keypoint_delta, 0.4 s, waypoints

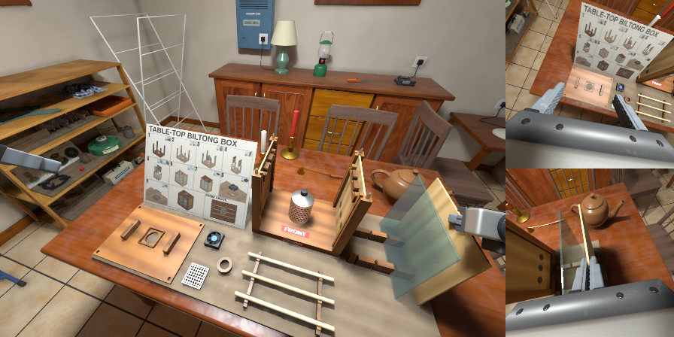R 459 366 250, 21 72 66, 95 0 -30, 3. L -383 203 254, 13 82 56, 98 0 -22, 90. Base. Camera 609, 0 65 76, 100 0 0

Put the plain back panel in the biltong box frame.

R520343503481500503474500511 L500500500 B500500500
